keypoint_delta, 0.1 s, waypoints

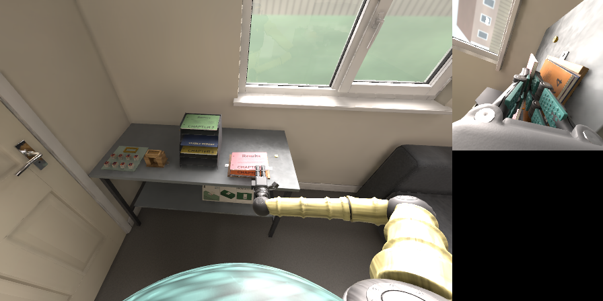R 187 733 637, 11 4 99, 9 99 -5, 6. Base. Head -11 43. Camera 808, 0 68 73, 100 0 0

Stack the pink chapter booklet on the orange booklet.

R500503501501506499500495500 B501500500 E503497
